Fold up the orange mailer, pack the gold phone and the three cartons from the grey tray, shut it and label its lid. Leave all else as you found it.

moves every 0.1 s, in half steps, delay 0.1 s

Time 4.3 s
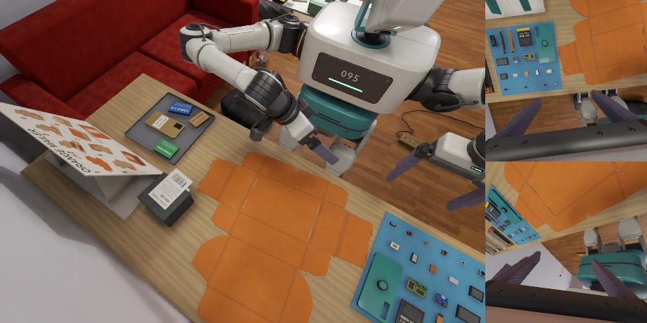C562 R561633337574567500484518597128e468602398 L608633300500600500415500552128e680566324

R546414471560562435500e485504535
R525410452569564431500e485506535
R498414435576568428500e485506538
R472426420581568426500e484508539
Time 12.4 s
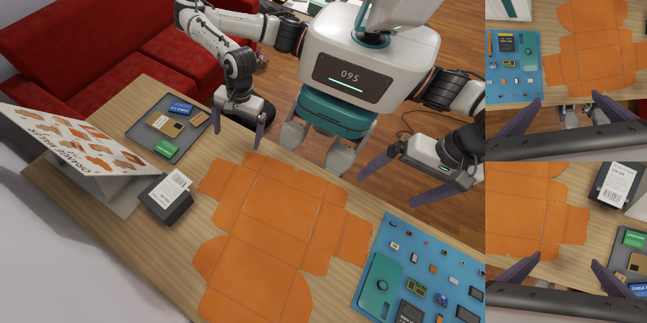C562 R497658354494599488409500542128e462600426 L592637302486599497411489545128e674586304

L508492491489496491500e491470511
L508494491491496492500e494474510
L507494492492498493500e495480509
L506496494493498496500e496484507
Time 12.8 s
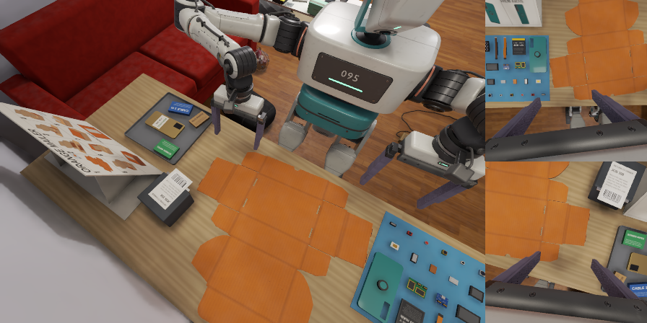C562 R497658354494599487409500542128e462600426 L593636300492599490410498543128e673581307

L505498496495498497500e499488506
L502498497
hold
hold
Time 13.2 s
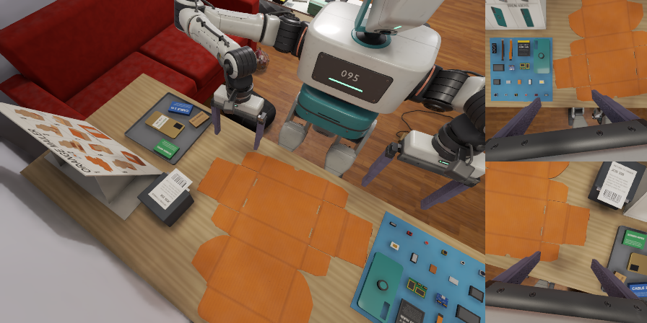C562 R497658354494599487409500542128e462600426 L594635299494599487409500542128e672579307

hold
R500516500500500500468 L471536523500500500468
R500532500500500500460 L442574545500500500460
R500538500500500500460 L430588554500500500460
R500536500499500502460 L430588554500500500460e412486480
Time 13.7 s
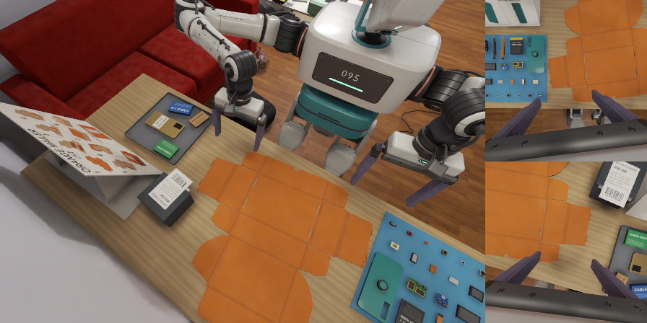C562 R497662354494599488409500543127e462602426 L586646305494599487409500542127e662578304

R500536500500500500460 L430588554500500500460e401488483
R500536500500500500460 L430588554502502501460e396500484
R500536500500500500460 L430588554501502503460
R500534500498500499460 L435582550501500503460
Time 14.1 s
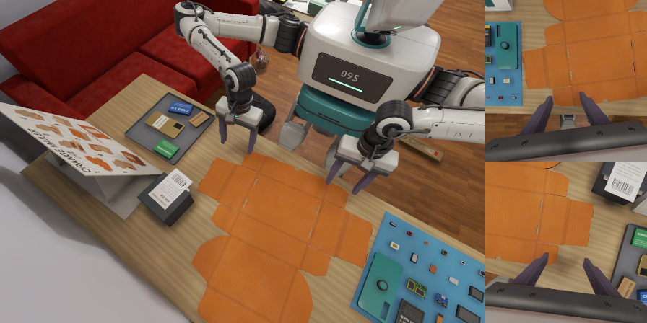C562 R497670354494599488409499542088e461605426 L571665317495599487410501543046e638577301

R500522500498500499460 L459550532501500503462
R500506500500500500460 L484516512
R503498499500500500460
R501498498500500500474
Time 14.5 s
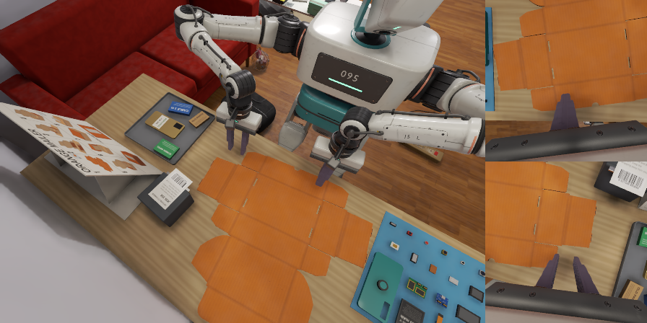C562 R497674354494599487410500543015e461606426 L564674323495599487410501543000e629579300

R500500500
hold
hold
hold
R502516497506500497500 L508528491513500494500
